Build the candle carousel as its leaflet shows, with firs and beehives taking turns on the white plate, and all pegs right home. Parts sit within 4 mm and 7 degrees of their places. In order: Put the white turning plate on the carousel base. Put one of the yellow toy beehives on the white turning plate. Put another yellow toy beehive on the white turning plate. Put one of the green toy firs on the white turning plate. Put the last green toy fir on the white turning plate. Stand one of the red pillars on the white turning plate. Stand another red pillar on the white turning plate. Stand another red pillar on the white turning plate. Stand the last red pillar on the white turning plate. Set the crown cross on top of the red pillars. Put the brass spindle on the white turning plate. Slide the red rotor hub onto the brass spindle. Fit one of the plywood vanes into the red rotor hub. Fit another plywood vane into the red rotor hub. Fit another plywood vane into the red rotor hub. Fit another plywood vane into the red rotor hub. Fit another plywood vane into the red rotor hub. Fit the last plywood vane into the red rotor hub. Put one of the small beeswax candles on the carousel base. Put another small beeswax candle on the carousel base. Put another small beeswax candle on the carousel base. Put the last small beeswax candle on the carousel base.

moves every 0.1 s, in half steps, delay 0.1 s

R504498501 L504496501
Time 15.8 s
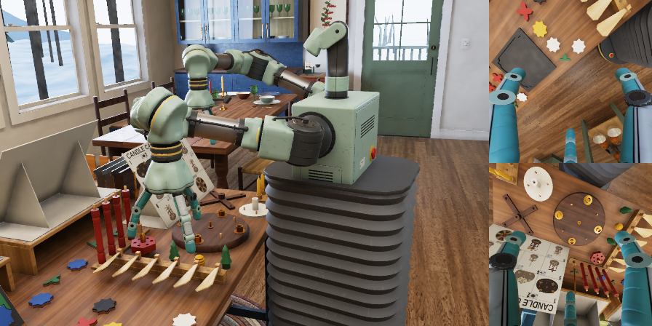C517 R462582599500600500452500412142t500418647i571541647m429541647e510532650 L461594452500600499548500588142t500582647i571459647m429459647e444549518

R498494510501494499500
R491488522504482496500
R481478543507466490500
R470468565512450486500 L503498500
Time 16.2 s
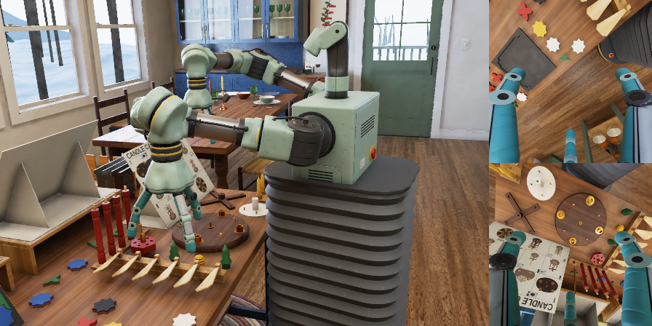C517 R461582601502600501456502410142t500418647i571541647m429541647e510532649 L461594452500600499548500588142t500582647i571459647m429459647e444549518

R462460581517436483500
R456454595523424483500
R453450601527418485500
R451448605529414486500
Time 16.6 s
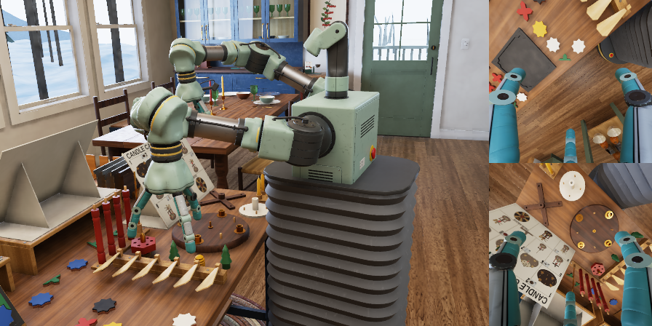C517 R454576614509599512490513401142t500418647i571541647m429541647e511525643 L461594452500600499548500588142t500582647i571459647m429459647e444549518

R453448607530414491500
R453448609533414494500
R453448609534414498500
R453450609534414501500
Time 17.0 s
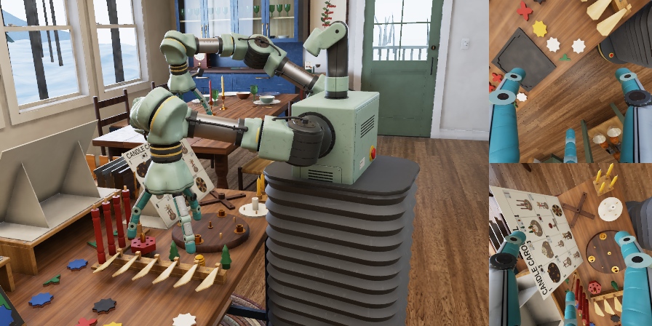C517 R446568631504595531537528411142t500418647i571541647m429541647e511520634 L461594452500600499548500588142t500582647i571459647m429459647e444549518

R455450609532414505500
R455450609532414508500
R458452607531416512500
R458454601528420515500
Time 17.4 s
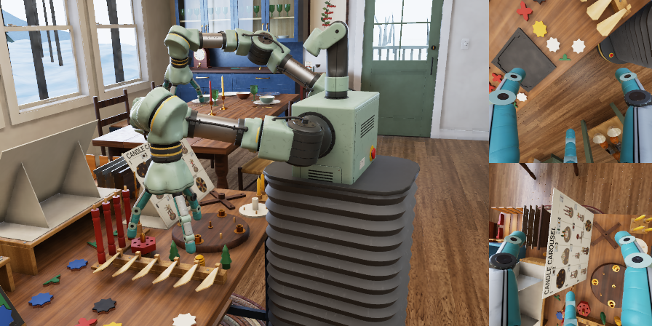C517 R437560649484588545571542444142t500418647i571541647m429541647e515517639 L461594452500600499548500588142t500582647i571459647m429459647e444549518

R464458590524430516500
R470462579518440516500
R478470563514452514500
R484478549510464510500
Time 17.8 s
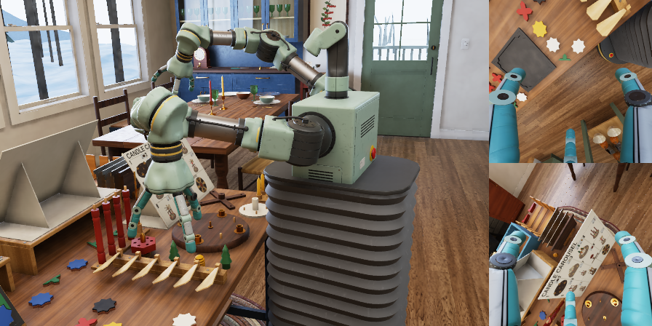C517 R430554664459580544583553480142t500418647i571541647m429541647e522516653 L461594452500600499548500588142t500582647i571459647m429459647e444549518

R489486532507476507500
hold
hold
R504496501
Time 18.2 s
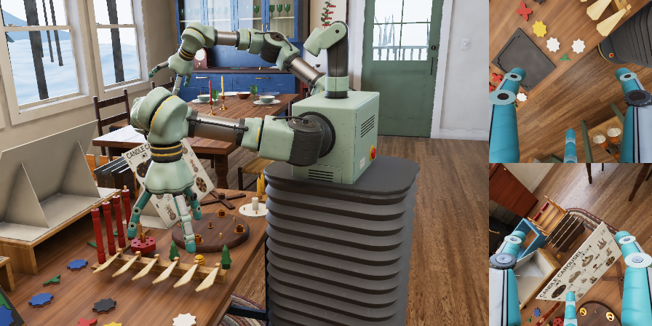C517 R428551669451576541582557494142t500418647i571541647m429541647e526518659 L461594452500600499548500588142t500582647i571459647m429459647e444549518

hold
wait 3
R506498503
R507496502
hold
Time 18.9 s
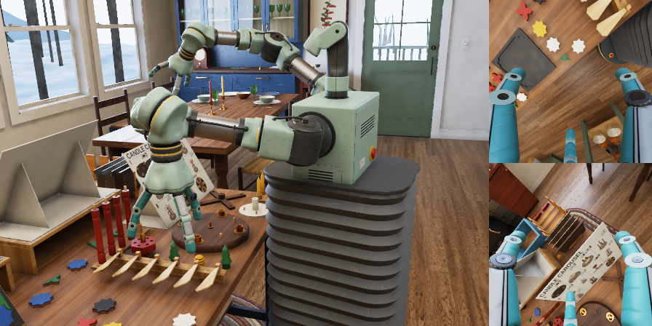C517 R428551669450576541582557494142t500418647i571541647m429541647e526518660 L461594452500600499548500588142t500582647i571459647m429459647e444549518

R507496502
hold
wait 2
R516512496497500497500t500503500i497498500m503498500
R528528489496502496500t500512500i490494500m510494500
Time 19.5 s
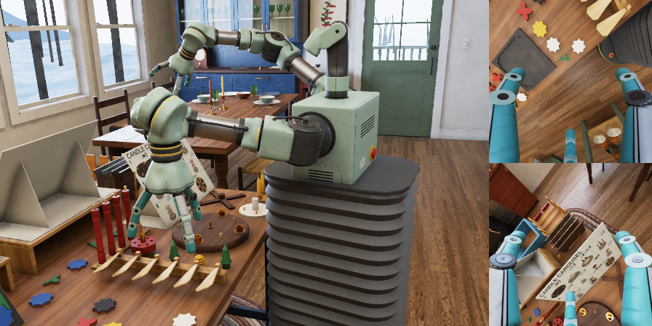C517 R428551669450576541582557494142t500418647i571541647m429541647e526517660 L461594452500600499548500588142t500582647i571459647m429459647e444549518

R548552481492504491500i490494500m510494500
R564570474489508488500t500510499i491495499m509495499
R578586469486510486500t500507500i491495500m509495500
R586596465485510484500t500506500i490495500m510495500
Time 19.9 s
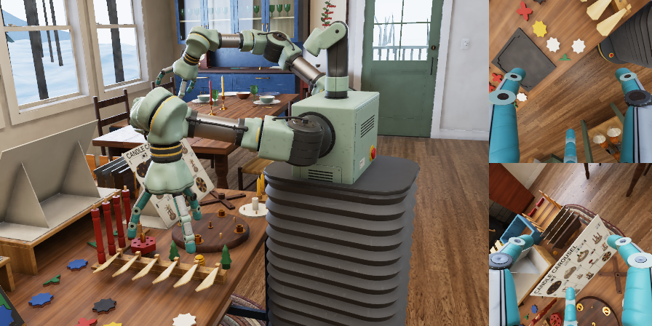C517 R434558666454579540584553491122t500430647i560534647m440534647e529518664 L461594452500600500548500588142t500582647i571459647m429459647e444549518

R591602462483510483500t500505500i490494500m510494500
R593604464482510481500t500506500i490494500m510494500
R593602464482510481500t500507500i490494500m510494500
R593602464482510481500t500508500i490494500m510494500
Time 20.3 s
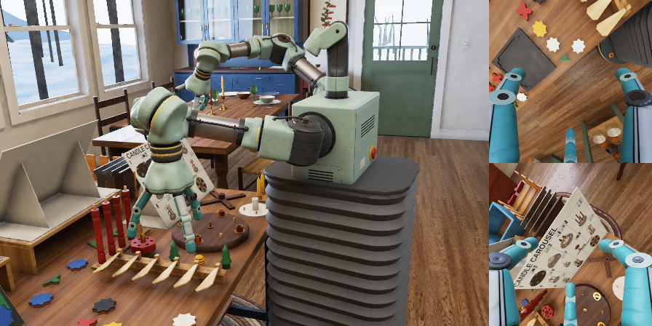C517 R448574660463586535587545482100t500438647i548528647m452528647e533521671 L461594452500600500548500588142t500582647i571459647m429459647e444549518

R593604464483510483500t500509500i490494500m510494500
R591604462483510483500t500509500i490494500m510494500
R591604462482510484500t500509500i489494500m511494500
R591604462481512483500t500510500i495497500m505497500
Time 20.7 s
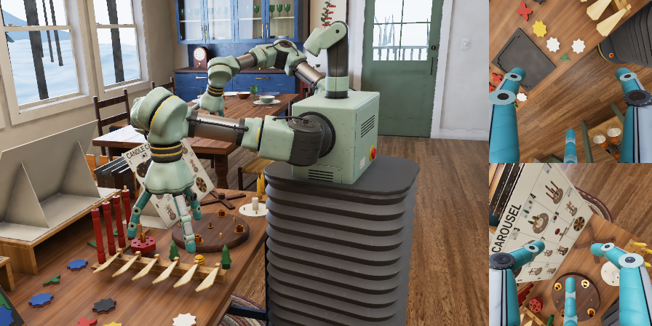C517 R462591654473592528590534473075t500449647i537521647m463521647e536527677 L461594452500600500548500588142t500582647i571459647m429459647e444549518

R593604464481512483500t500512500i495497500m505497500
R593604464481510483500t500512500
R593604464482510484500t500503499i494497498m506497498
R591604462480510485500t500510497i485491495m515491495
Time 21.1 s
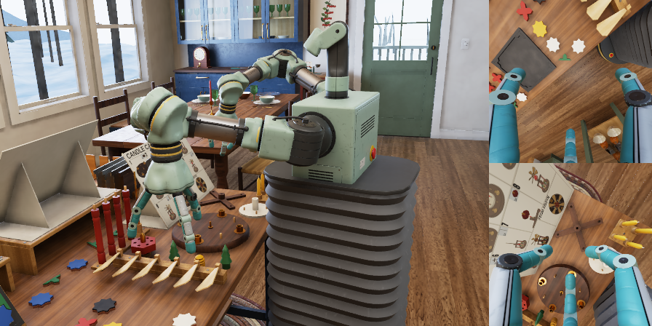C517 R477609648483597520591523464055t500462647i530517647m471517647e537536683 L461594452500600500548500588142t500582647i571459647m429459647e444549518

R591604462480510485500t500503499i497498499m503498499
R591604462480510485500t500510498i492495497m508495497
R588600465480510485500t500499502i508505503m492505503
R583596468482510487500
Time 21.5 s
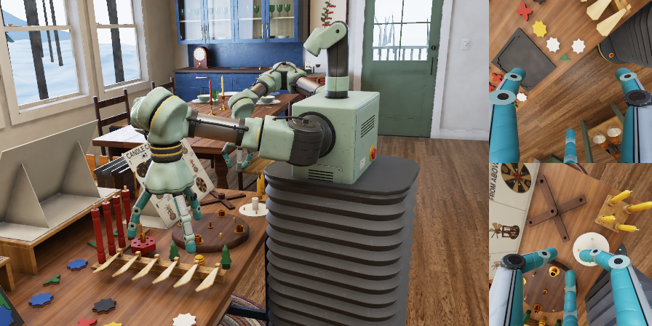C517 R491626641492599510590512458037t500469645i521512644m479512644e538548688 L461594452500600500548500588142t500582647i571459647m429459647e444549518

R570586472485508490500
R554576478489506491500
R536562488493504496500t500499500
R520548495
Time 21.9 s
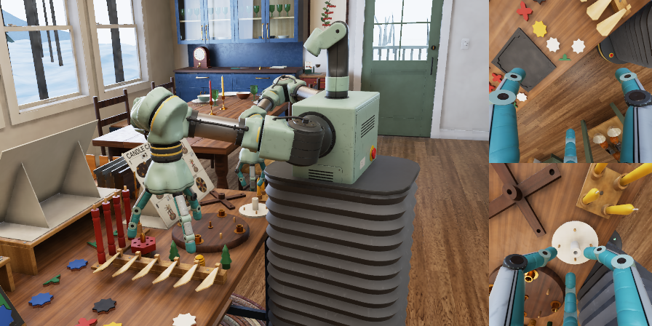C517 R503641636499600502588502453049t500468647i528516647m472516647e539561691 L461594452500600499548500588142t500582647i571459647m429459647e444549518

R510530499
hold
hold
hold
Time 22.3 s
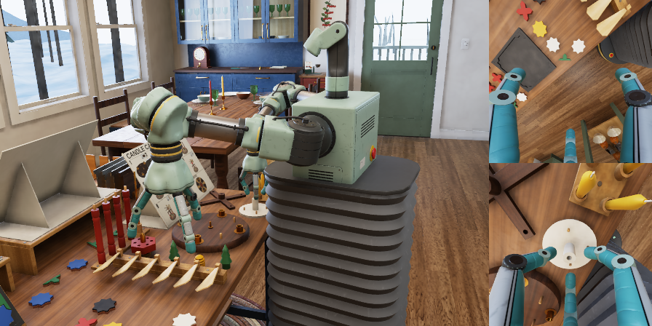C517 R505647635500600500588500452049t500467647i528516647m472516647e540566692 L461594452500600499548500588142t500582647i571459647m429459647e444549518

hold
R500516497t500505500i495497500m505497500
R497532494499500499500
R499544493t500505500i495497500m505497500
R500542497t500505500i495497500m505497500
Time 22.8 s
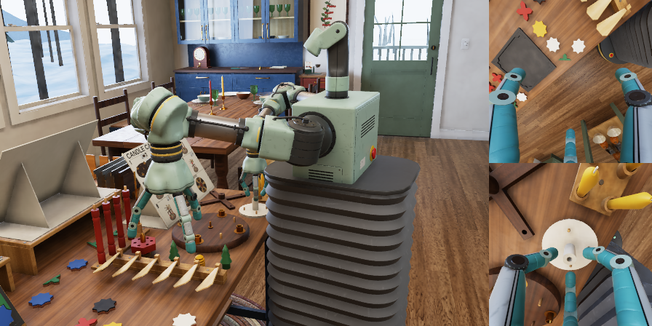C517 R505649635500600500588500452042t500471647i525515647m475515647e539568692 L461594452500600499548500588142t500582647i571459647m429459647e444549518

R501528499t500505500i495497500m505497500
R503514500t500505500i495497500m505497500
Rt500505500i495497500m505497500
Rt500505500i495497500m505497500
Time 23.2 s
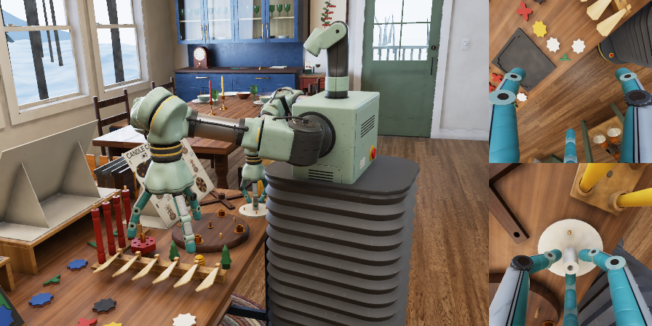C517 R504655634501600500588499452030t500476647i520511647m480511647e538572691 L461594452500600499548500588142t500582647i571459647m429459647e444549518

Rt500505500i495497500m505497500
Rt500505500i495497500m505497500
Rt500501500i498499499m502499499
Rt500505498i492495496m508495496
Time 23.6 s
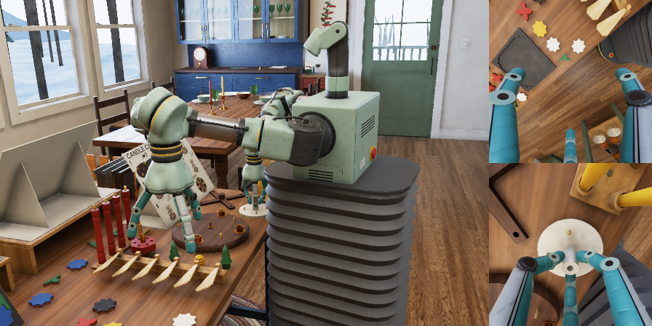C517 R504655634500600500588499452020t500482647i515509648m485509648e538572691 L461594452500600499548500588142t500582647i571459647m429459647e444549518

Rt500510495i486492492m514492492
Rt500514493i482490489m518490489
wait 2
Rt500512494
Rm516491491
R500496500
hold
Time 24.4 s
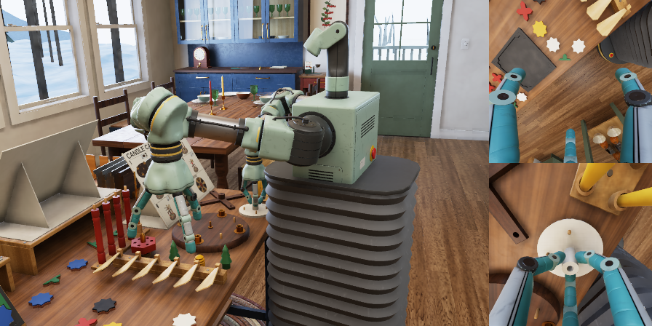C517 R504655634500600500588499452017t500483646i514508647m486508647e538572691 L461594452500600499548500588142t500582647i571459647m429459647e444549518

hold
hold
R503498500
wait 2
R503488500
R503476500
R500456497
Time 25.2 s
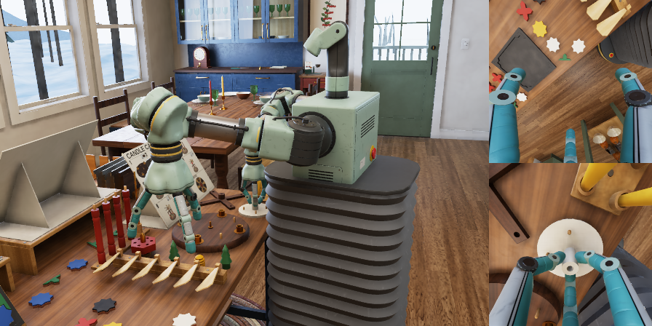C517 R504655634500600500588499452017t500483646i514508647m486508647e538572691 L461594452500600499548500588142t500582647i571459647m429459647e444549518

R495440491
R475430468500506500500
R456432443500514500500
R434446417500520500500i484490491
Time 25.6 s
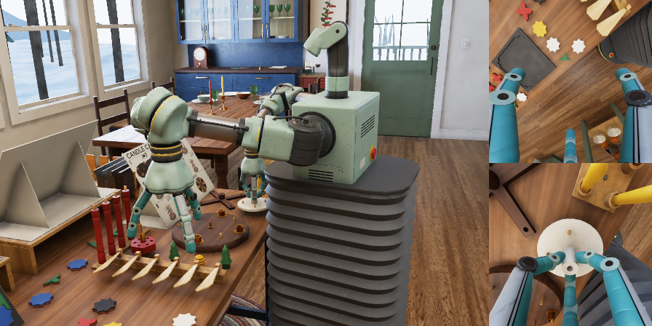C517 R503647633500600500587500451017t500483646i514508647m486508647e537567690 L461594452500600499548500588142t500582647i571459647m429459647e444549518

R424464401500524500500e401488417
R417474394500526500500
R414480391500526500500
R414480391500528500500
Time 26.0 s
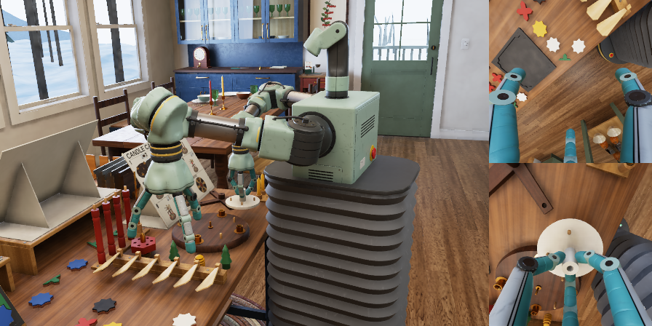C517 R491640619501600500581499441017t500483646i514508647m486508647e522564679 L461594452500600499548500588142t500582647i571459647m429459647e444549518

R416482389500526500500
R420482394499526501500
R424484401499524501500
R435492415500520503500
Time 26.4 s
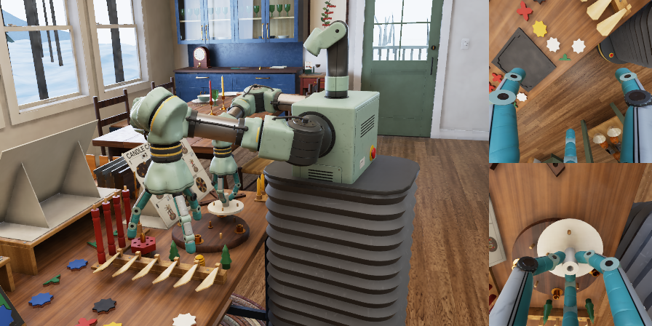C517 R477638601501600500571499430017t500483646i514508647m486508647e508564662 L461594452500600499548500588142t500582647i571459647m429459647e444549518

R448502431500518503500
R467514454
R482522476
R495518491
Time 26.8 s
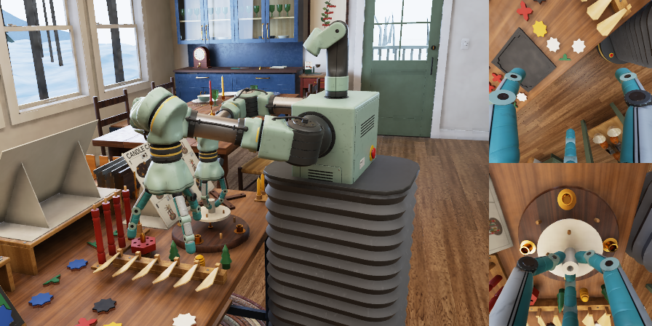C517 R467638589501600500563500423017t500483646i514508647m486508647e501566649 L461594452500600499548500588142t500582647i571459647m429459647e444549518

hold
R503502500
hold
hold
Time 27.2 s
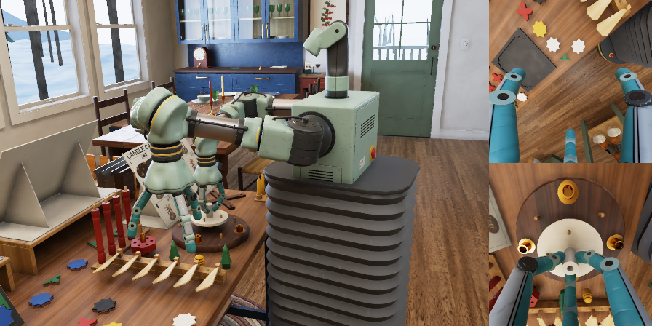C517 R466641588500600500563500422017t500483646i514508647m486508647e501568648 L461594452500600499548500588142t500582647i571459647m429459647e444549518

hold
Rt500513494i484490490m516492491
hold
R503500503
R503504503501500499500
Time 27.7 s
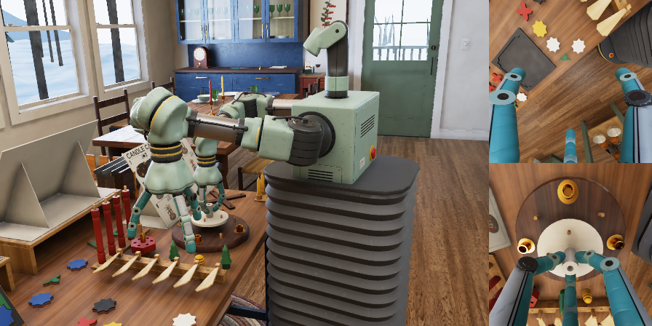C517 R466641588500600500563500422017t500483646i514508647m486508647e501568648 L461594452500600499548500588142t500582647i571459647m429459647e444549518

R503508503500498497500
R503510500
R503512500
R503510500500500500500
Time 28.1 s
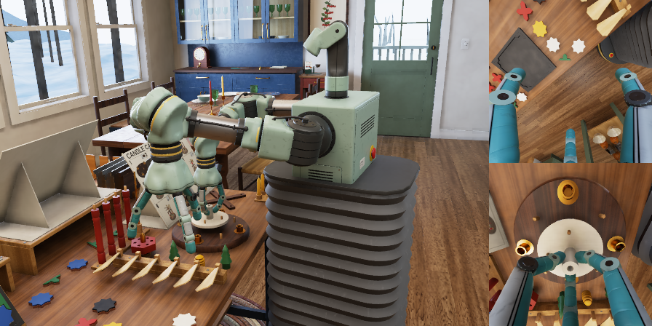C517 R466642588501600500563499423017t500483646i514508647m486508647e501569647 L461594452500600499548500588142t500582647i571459647m429459647e444549518

R504508501
R504504501
R504504501
R503506500
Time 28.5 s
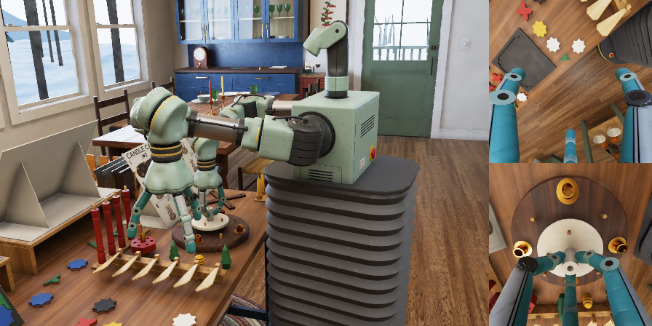C517 R466644588501600500563499423017t500483646i514508647m486508647e501570647 L461594452500600499548500588142t500582647i571459647m429459647e444549518

R503508500
R503510500
R503510500
R504510501
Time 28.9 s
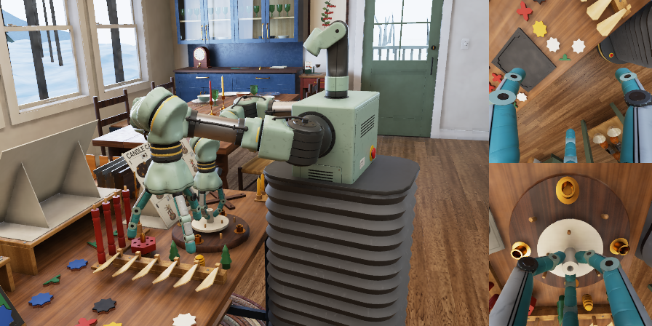C517 R466646588501600500563499423017t500483646i514508647m486508647e501571647 L461594452500600499548500588142t500582647i571459647m429459647e444549518

R504510501
R504510501
R503510500
R501508501
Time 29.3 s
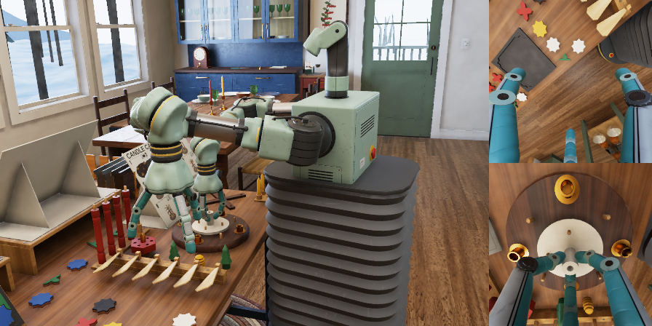C517 R466648588501600500563499423017t500483646i514508647m486508647e501573647 L461594452500600499548500588142t500582647i571459647m429459647e444549518

R503496500
hold
hold
hold
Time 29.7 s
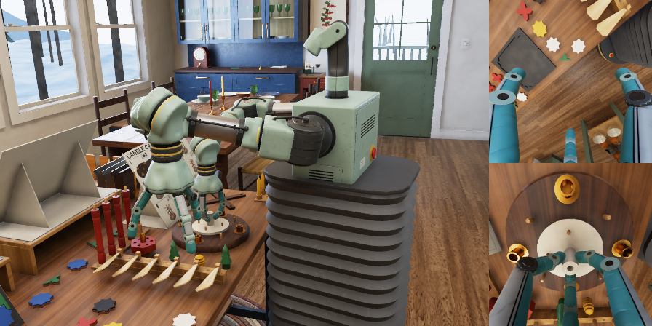C517 R466648588501600500563499423017t500483646i515508646m486508646e501573647 L461594452500600499548500588142t500582647i571459647m429459647e444549518

hold
hold
Rt500512495i485491492m514493493
R501498501t500505498i493496497m506497497
Rt500499500i501500500m499500500
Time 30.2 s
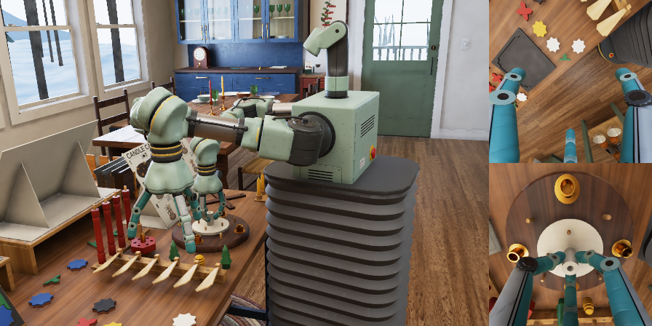C517 R466648588501600500563499423018t500483646i515508647m486508647e501573647 L461594452500600499548500588142t500582647i571459647m429459647e444549518

Rt500498500i501501500m499501500
Rt500497500i502501500m498501500
Rt500496500i503502500m497502500
Rt500492500i508504500m492504500
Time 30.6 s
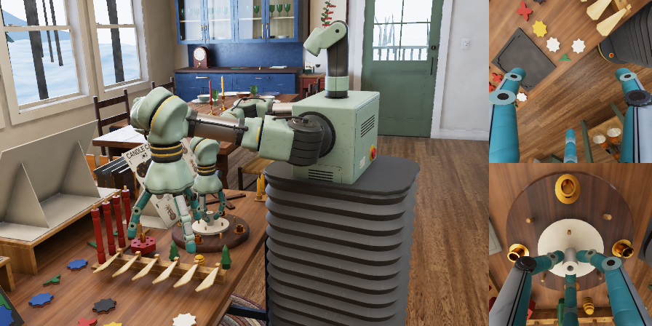C517 R466648588501600500563499423023t500480647i517509647m484510647e501573647 L461594452500600499548500588142t500582647i571459647m429459647e444549518

Rt500494500i506504500
hold
hold
hold
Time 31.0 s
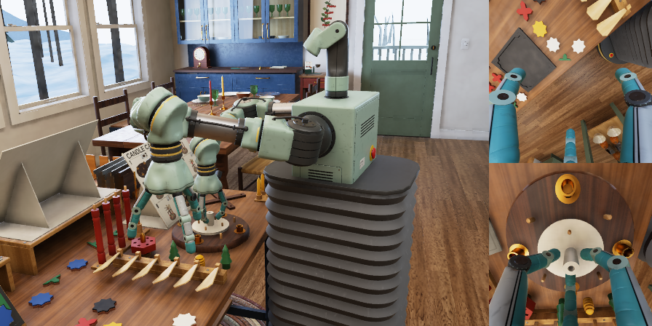C517 R466648588501600500563499423038t500473647i523513647m477513647e501573647 L461594452500600499548500588142t500582647i571459647m429459647e444549518

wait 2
R504492501
R504484501
R504472501
R503464500
R503458500
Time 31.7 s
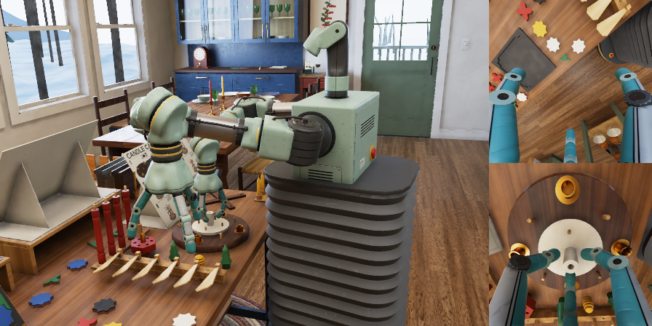C517 R466646588501600500563499423038t500473647i523514647m477513647e501572647 L461594452500600499548500588142t500582647i571459647m429459647e444549518

R503458500
R503462500
R503468500
R504476501
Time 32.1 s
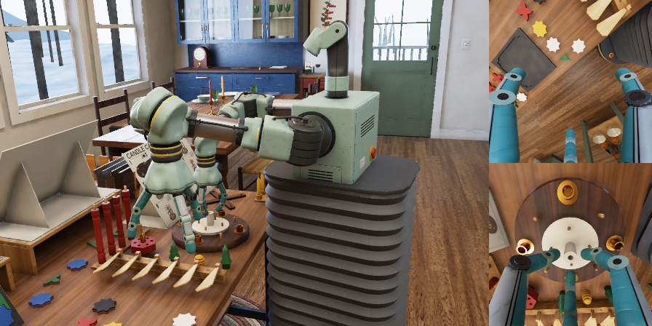C517 R466640588501600500563499423038t500473647i523514647m477513647e501568647 L461594452500600499548500588142t500582647i571459647m429459647e444549518

hold
hold
R503496500
hold
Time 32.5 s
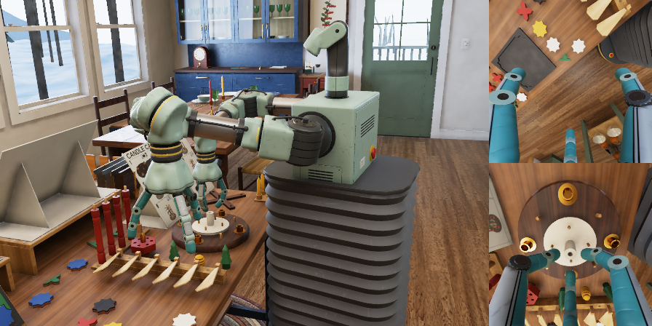C517 R466638588501600500563499423038t500473647i523514647m477513647e501566648 L461594452500600499548500588142t500582647i571459647m429459647e444549518

hold
R503496500 L503496500
R503486500e499492499 L504486501e500490503
R503470500e499476499 L504470501e500476503
R503452500e499458499 L504450501e500456503
R503436503e499442499 L504434501e501442504
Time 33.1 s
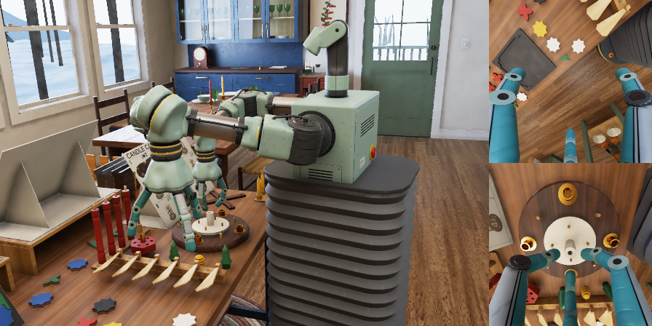C517 R466636588501600500563499423038t500473647i523514647m477513647e501565647 L461593452500600500548500588142t500582647i571459647m429459647e444548518

R504432501e499438499 L503432500e501438504
R504436501e499442499 L503436500e501442504
R503442500e500448497 L503442500e500448503
R503446500e499452496 L503446500e499450504
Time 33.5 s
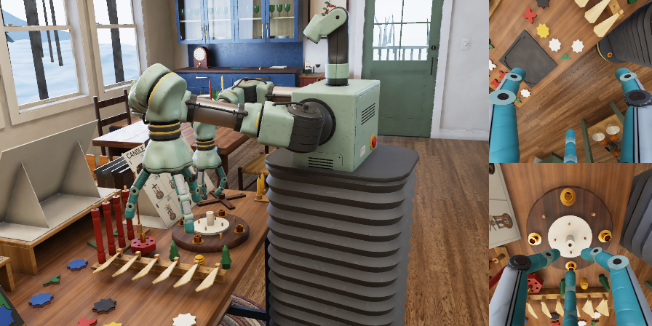C517 R466626588501600500563499423038t500473647i523514647m477513647e501555648 L461583452500600499548500588142t500582647i571459647m429459647e444538518

R501444501e499448496 L504444501e499448504
R503442500e499446499 L504442501e499446504
R504444501e499446499 L504444501e499446504
R504454501e497454497 L504452501e497454506
